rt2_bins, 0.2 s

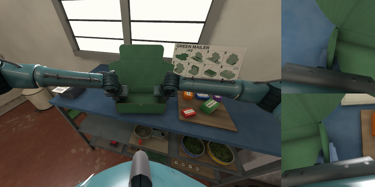R 543 -122 863, 55 -1 -84, 0 -100 1, 9. L 542 118 865, 54 0 -84, 0 -100 0, 9. Base. Head 0 40. Camera 114 0 1248, 77 0 -64, 0 -100 0

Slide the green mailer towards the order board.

0 127 129 123 130 128 128 255 127 129 122 128 128 126 255 128 128 128 128 128
